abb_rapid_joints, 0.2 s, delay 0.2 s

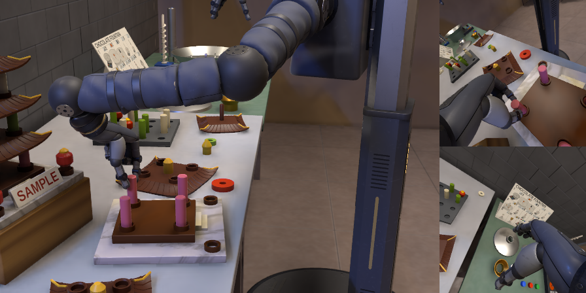R joints 95 84 -74 131 -102 79 -135, 438 -319 316, 0 0 -100, 100 5 0, 96, tips 15 -12 123, 21 106 124, 4 106 125, -13 107 122, -28 104 102. L joints 1 76 -6 75 110 -101 -102, 329 532 92, -18 1 -98, 5 100 1, 11, tips 16 -28 125, 16 -62 126, 7 -45 64, -10 -43 57, -21 -41 52. Torso joints 673. Base. Camera -232 1452 540, 35 -87 -34, -93 -37 0
T_ROB_R: MoveAbsJ [94.7,83.9,-73.6,130.7,-101.6,79.0,-135.1], vmax, fine, tool0;
T_ROB_R: g_MoveTo 96.0;
T_ROB_R: Set_thumb [15.0,-12.0,123.1];
T_ROB_R: Set_index [21.1,105.6,124.2];
T_ROB_R: Set_middle [4.0,106.3,125.3];
T_ROB_R: Set_ring [-12.5,106.7,121.6];
T_ROB_R: Set_little [-28.1,104.4,102.2];
T_ROB_L: MoveAbsJ [1.2,75.6,-6.0,75.1,110.1,-101.2,-101.6], vmax, fine, tool0;
T_ROB_L: g_MoveTo 10.7;
T_ROB_L: Set_thumb [16.1,-27.6,124.5];
T_ROB_L: Set_index [15.6,-61.6,125.7];
T_ROB_L: Set_middle [6.8,-45.0,64.2];
T_ROB_L: Set_ring [-10.3,-42.6,57.3];
T_ROB_L: Set_little [-21.4,-40.9,52.0];
Set_torso [673.0];
Set_base [0.0,0.0,0.0];

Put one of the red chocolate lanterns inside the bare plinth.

T_ROB_L: MoveAbsJ [-0.7,78.6,-3.1,78.3,113.3,-101.8,-98.5], vmax, fine, tool0;
T_ROB_L: g_MoveTo 26.8;
T_ROB_L: Set_thumb [15.0,-18.0,124.6];
T_ROB_L: Set_index [15.4,-74.9,125.8];
T_ROB_L: Set_middle [6.8,-45.0,68.5];
T_ROB_L: Set_ring [-10.2,-42.6,61.7];
T_ROB_L: Set_little [-21.5,-38.9,57.3];
Set_base [-0.2,0.0,0.0];
